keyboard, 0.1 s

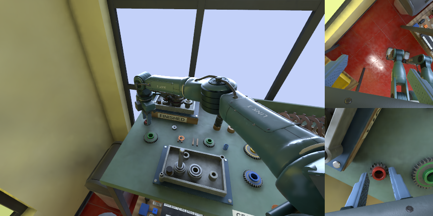R -77 462 507, 0 100 0, 51 0 -86, 37. L -445 222 60, 0 100 -1, 94 0 34, 110. Base. Head -20 38. Camera 492, 0 61 79, 100 0 0

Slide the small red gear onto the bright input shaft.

-
